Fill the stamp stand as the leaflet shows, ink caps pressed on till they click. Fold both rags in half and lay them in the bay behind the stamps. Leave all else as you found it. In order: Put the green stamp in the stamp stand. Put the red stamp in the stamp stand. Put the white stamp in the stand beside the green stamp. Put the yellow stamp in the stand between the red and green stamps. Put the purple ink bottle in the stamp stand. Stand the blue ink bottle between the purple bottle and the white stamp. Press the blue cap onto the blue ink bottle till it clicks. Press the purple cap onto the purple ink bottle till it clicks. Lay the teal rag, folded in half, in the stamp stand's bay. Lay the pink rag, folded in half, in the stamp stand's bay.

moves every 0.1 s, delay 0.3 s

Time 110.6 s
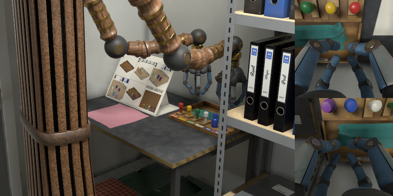C520 R606680743504600503506496600025t500478679i522500680m500523680r477500679e532604664 L572680783504600504400504506025t500521679i524500680m500476679r476500679e469614748

R508523509t500509495i487500492m500487492r513500493 L512523506501500498500t500499500i498500500m500502500r502500500
R506526506501501499500t500500502i502500502m500502502r499500502 L507526505t500498499i495500498m500504498r504500498
R503527503t500501500i497500499m500497499r502500500 L503527503t500502501i501500501m500499501r500500501
R499527499t500497502i502500502m500502502r496501502 L499528500
R496526495t500498501i503500502m500503502r496500502 L496526497i502500501
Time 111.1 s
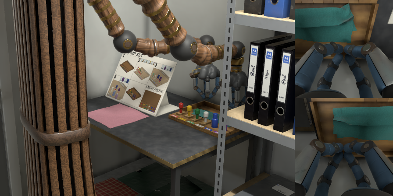C520 R614690753507600506506493600004t500487675i511500674m500511674r489499674e540595674 L584690786507600507400507506010t500514678i515500678m500485678r484500678e480608752

R490519490t500504498i494500497m500494497r506500497 L489519491
R484510486t500499501i503500502m500503502r498500502 L484511486
R484504486t500502499i497500498m500497498r503500498 L485503486
R488500488t500502500i497500499m500497499r502500499 L488499488
R491500490t500499500i500501500m501500500r499500500 L490500491
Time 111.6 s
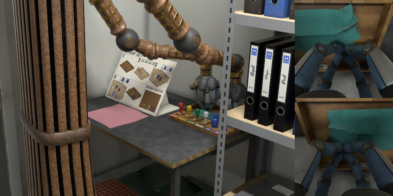C520 R612704751507600507506493600006t500486677i512500676m500512676r487500676e538596674 L582704785508599507400507506012t500516679i515500679m500484678r484500679e477609750

R492501493t500503498i495500497m500495497r505500498 L493502494
R495502496t500498502i504500502m500504502r497501503 L495503496
R497503498t500498501i503500501m500503501r496501502 L498503498
Rt500501499i498500499m500498499r501500499
Rt500505497i491500495m500491495r508500495 Lt500502501
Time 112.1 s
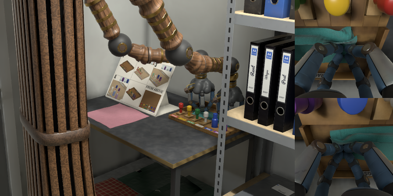C520 R606705746508599507506492600006t500487677i512500676m500512676r487499676e533602668 L577705780508599507400508506011t500515679i515500679m500484678r484500679e472612748

Ri491500496
Rt500505498i490500495m500490495r509500495
Lt500503501i501500500
Ri492500496m501492496r507500496 Lt500503502i501500501
Rt500503499i494500497m501494497r506500497
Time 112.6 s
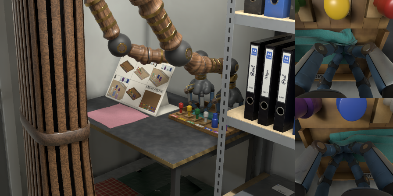C520 R606706746508599507506493600003t500489676i510500676m499511676r488500676e533602668 L576705780508599507400508506010t500514678i515500678m500484678r484500679e472612748

Rt500501499i496501498m501496498r503500498 Lt500503502
R500500500t500501500i497501499m501497499r502500499 Li502500501
R502501501t500499500i498500499m500498499r501500500 L501501501t500504502
R505501504501500499500t500499501i499500500m500499500 L504501504
R508501507502500498500i499500500m501499500r500500501 L508501507
R510501509503500497500t500499501i500501500m501500500 L510502510i501500500
R512501511503500497500r499500500 L511502511
R513501511502500497500i501500500r499500500 L511502511
